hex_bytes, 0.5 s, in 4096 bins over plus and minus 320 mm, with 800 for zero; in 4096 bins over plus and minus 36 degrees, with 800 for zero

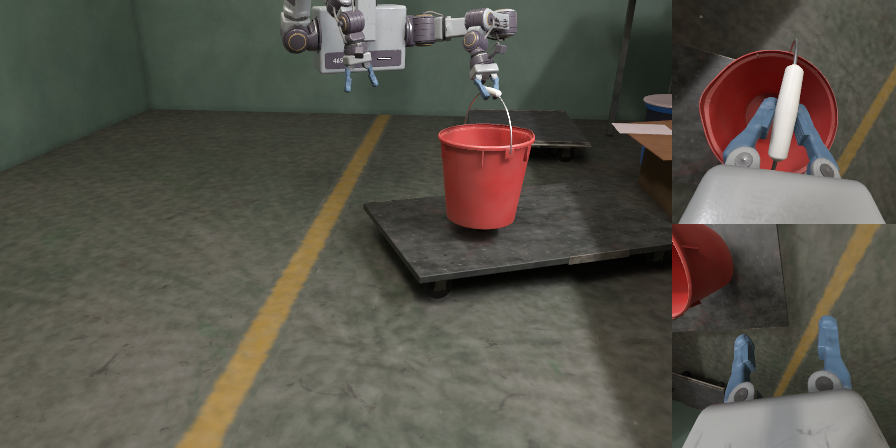R 68 286 1694, 15 99 -7, -93 12 -35, 72. L 443 314 1663, 16 74 -65, -97 0 -24, 13. Base. Camera 872, -1 39 92, 100 2 0

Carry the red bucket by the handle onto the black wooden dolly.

800800800800800800000800800800800800800FF86FA8BD856
